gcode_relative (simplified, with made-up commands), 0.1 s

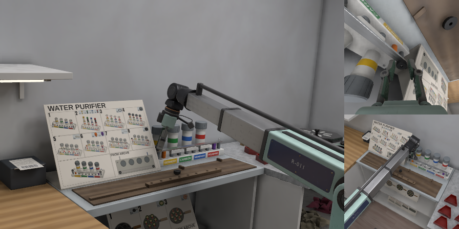R 914 -49 89, 16 22 -96, -79 61 0, 33. Base. Camera -327 943 495, 75 -64 -17, -64 -77 6

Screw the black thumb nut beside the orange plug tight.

G91 G1 X1.9 Y-0.4 Z0.3 A0.0 B0.0 C11.5 S42.1
